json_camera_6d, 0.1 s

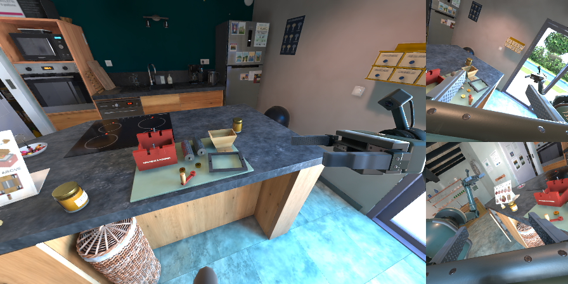R 182 11 263, -99 1 14, 13 -23 96, 110. L -402 -81 194, 78 -27 56, 61 22 -76, 110. Base. Head -2 33. Camera 512, 0 -84 -54
{"right": {"position": [0.182, 0.011, 0.263], "rotation": [-0.039, -0.972, -0.230, 0.133, -0.233, 0.963], "gripper": 0.110}, "left": {"position": [-0.402, -0.081, 0.194], "rotation": [-0.084, -0.936, -0.342, 0.614, 0.222, -0.757], "gripper": 0.110}, "base": [0.000, 0.000, 0.000], "head": [-0.041, 0.571]}

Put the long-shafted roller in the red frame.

{"right": {"position": [0.181, 0.010, 0.265], "rotation": [-0.039, -0.973, -0.228, 0.133, -0.232, 0.964], "gripper": 0.110}, "left": {"position": [-0.403, -0.082, 0.196], "rotation": [-0.085, -0.936, -0.341, 0.614, 0.220, -0.758], "gripper": 0.110}, "base": [0.016, 0.002, 0.053], "head": [-0.041, 0.571]}
